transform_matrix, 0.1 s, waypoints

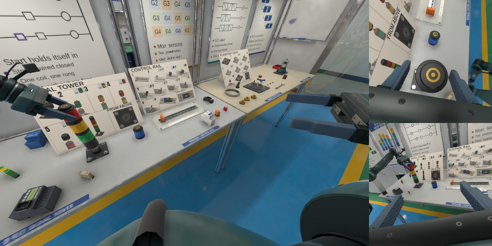R 285 -294 343, 65 74 -15, 75 -66 -4, 110. L 556 318 230, 24 -59 -77, -92 -39 0, 76. Base. Camera 113 -17 489, 75 -15 -64, -19 -98 0
right matrix: 0.125 0.749 0.651 0.285 0.085 -0.662 0.745 -0.294 0.988 -0.038 -0.146 0.343; gripper: 0.110
left matrix: 0.302 -0.922 0.242 0.556 -0.712 -0.387 -0.585 0.318 0.633 0.004 -0.774 0.230; gripper: 0.076
base: 0.000 0.000 0.000

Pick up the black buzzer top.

right matrix: 0.125 0.748 0.651 0.285 0.084 -0.662 0.745 -0.294 0.989 -0.038 -0.146 0.343
left matrix: 0.307 -0.920 0.245 0.542 -0.714 -0.393 -0.580 0.351 0.629 0.004 -0.777 0.270
